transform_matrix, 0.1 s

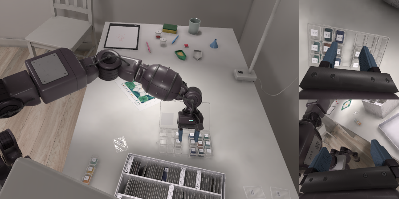R 613 -88 301, -30 90 -32, 90 17 -39, 94. L 646 737 71, 30 -30 -91, -72 -70 0, 52. Camera 979 143 929, -49 51 -70, 69 72 5
right matrix: 0.298 0.905 -0.305 0.613 0.406 0.169 0.898 -0.088 0.864 -0.392 -0.317 0.301; gripper: 0.094
left matrix: 0.631 -0.716 0.300 0.646 -0.649 -0.699 -0.301 0.737 0.425 -0.004 -0.905 0.071; gripper: 0.052

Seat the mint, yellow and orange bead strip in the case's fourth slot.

right matrix: 0.299 0.904 -0.305 0.614 0.406 0.169 0.898 -0.087 0.864 -0.392 -0.317 0.301
left matrix: 0.624 -0.722 0.301 0.637 -0.651 -0.692 -0.311 0.725 0.433 -0.002 -0.902 0.080
